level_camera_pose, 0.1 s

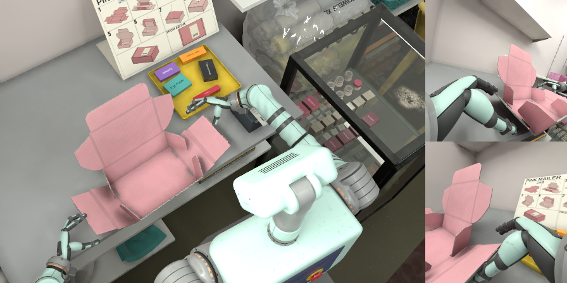R 58 1419 865, -55 65 -53, -79 -20 57, 81, tips 13 -10 103, 17 87 105, 4 89 105. L -253 1406 481, 74 37 57, 53 20 -82, 71, tips 13 2 105, 18 -80 107, 3 -82 105. Base. Camera 2340, 6 87 48, 100 -7 0
R515855466445565447421480557081t500500500i500500500m500500500 L437852370574537557553520418071t500500500i500500500m500500500 B500500500

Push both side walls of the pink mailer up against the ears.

R510859463449565445418482555081t500498500i500503499m500501500 L439855371578531554554507416073t500501500i500497499m500499500
